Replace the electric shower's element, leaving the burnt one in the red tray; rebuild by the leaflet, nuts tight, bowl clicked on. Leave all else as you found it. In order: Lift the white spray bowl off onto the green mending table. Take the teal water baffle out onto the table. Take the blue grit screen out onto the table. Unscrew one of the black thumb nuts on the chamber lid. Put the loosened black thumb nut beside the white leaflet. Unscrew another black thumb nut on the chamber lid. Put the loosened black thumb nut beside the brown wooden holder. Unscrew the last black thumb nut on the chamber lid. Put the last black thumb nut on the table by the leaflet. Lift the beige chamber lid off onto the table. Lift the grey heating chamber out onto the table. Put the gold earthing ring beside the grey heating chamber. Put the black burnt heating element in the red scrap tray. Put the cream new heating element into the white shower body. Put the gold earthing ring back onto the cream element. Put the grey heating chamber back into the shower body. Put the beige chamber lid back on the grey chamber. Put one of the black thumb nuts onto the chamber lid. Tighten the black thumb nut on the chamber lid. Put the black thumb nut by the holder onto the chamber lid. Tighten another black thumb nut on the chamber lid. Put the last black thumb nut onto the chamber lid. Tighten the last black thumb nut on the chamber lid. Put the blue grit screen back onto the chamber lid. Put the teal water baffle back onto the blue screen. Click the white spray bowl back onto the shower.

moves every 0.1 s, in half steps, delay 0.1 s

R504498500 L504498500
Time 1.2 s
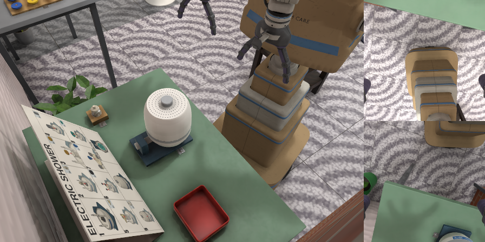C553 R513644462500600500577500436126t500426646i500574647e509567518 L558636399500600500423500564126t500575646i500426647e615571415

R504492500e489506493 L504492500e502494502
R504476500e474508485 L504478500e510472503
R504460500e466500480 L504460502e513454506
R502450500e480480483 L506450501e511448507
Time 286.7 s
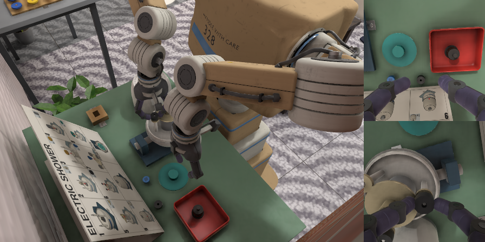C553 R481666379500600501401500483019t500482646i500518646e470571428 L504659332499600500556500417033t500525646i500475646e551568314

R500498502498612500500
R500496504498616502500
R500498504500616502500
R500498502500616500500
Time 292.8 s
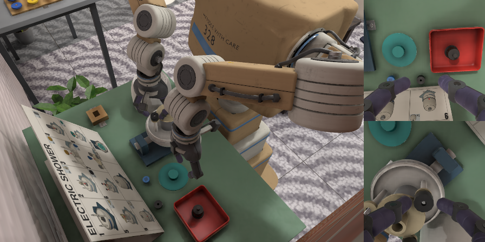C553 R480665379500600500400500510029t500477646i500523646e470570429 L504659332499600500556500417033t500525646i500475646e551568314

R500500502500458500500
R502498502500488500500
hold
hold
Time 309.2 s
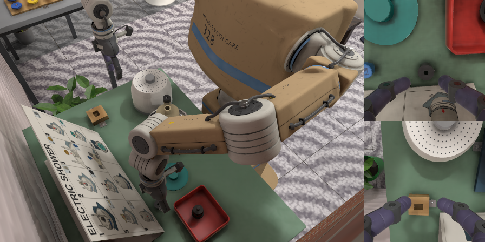C553 R446659417500600501556501417031t500476646i500523647e445569468 L484693324500600500557500418033t500525646i500475646e532596317

Rt500490500i500510500 L502528498
L502536500
L502534500
Rt500499500 L504520500
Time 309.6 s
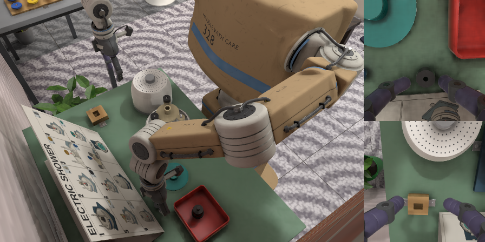C553 R446659417500600500556500417048t500467646i500532647e445569469 L484700324500600500557500418033t500525646i500475646e530600318

hold
hold
Lt500495500i500505500
Li500511500
Lt500494500i500510500
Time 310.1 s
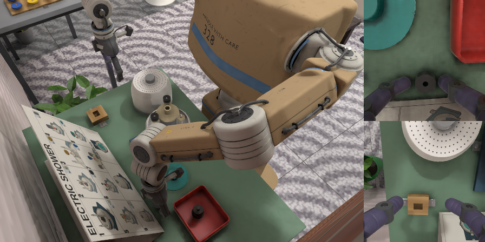C553 R446659417500600500556500417050t500466646i500533647e445569469 L484702323500600500557500418031t500524646i500476646e530602318

Lt500494500i500505500
Lt500498499i500501499
Lt500494498i500508497
Lt500490495i500516493
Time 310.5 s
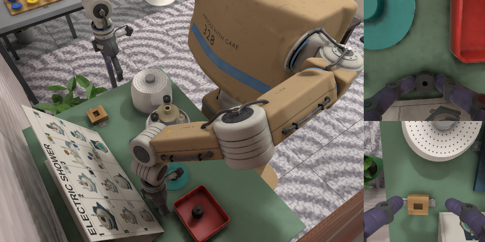C553 R446659417500600500556500417050t500466646i500533647e445569469 L484702323500600500557500418020t500519646i500482647e530602318

Lt500487495i500520492
hold
hold
L502480500
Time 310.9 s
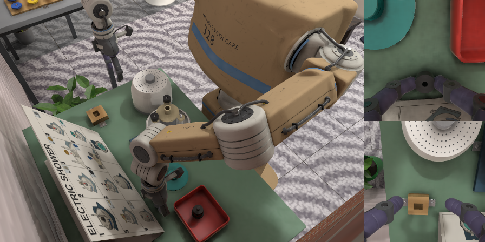C553 R446659417500600500556500417050t500466646i500533647e445569469 L484702323500600500557500418018t500518646i500484646e530602318

L502460500
L504436500
L503420504500498500500
L505406509
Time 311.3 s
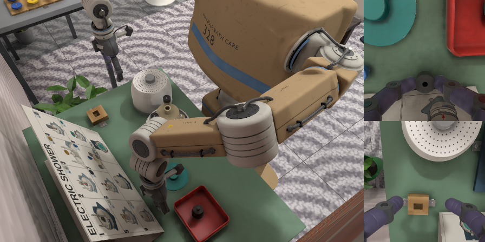C553 R446659417500600500556500417050t500466646i500533647e445569469 L484694323500600500557500418018t500518646i500484646e532597317

L506400515500496498500
L510402532e510438515
L516408548500498498500e510440519
L522420567500498500500e508450519
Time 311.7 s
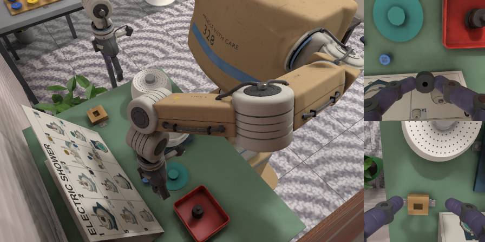C553 R446659417500600500556500417050t500466646i500533647e445569469 L485672328499600499559500419017t500518646i500484646e536580319

L524436580500496500500e505452525
L527452588e498456534
L530464597502498498500e492468535
L532476601502498498500
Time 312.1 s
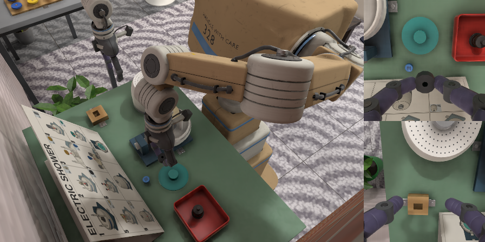C553 R446659417500600500556500417050t500466646i500533647e445569469 L490659345499600499560499420017t500518646i500484646e537571324

L531484603502496498500
L531492603
L530498600502498498500
L529502592
